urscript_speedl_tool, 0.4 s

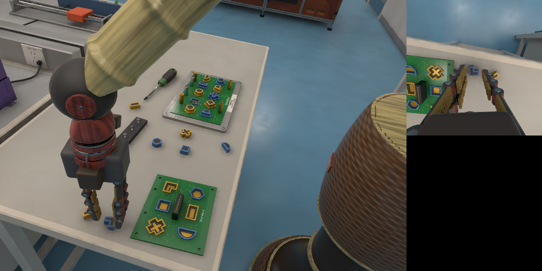R -133 489 319, 0 100 0, -100 0 4, 33. Camera 531, 7 65 76, 99 -11 0

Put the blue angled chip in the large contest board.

speedl(in_tool([-0.001, -0.001, 0.037, -0.01, -0.01, -0.01]), a=5)
rq_move(232)
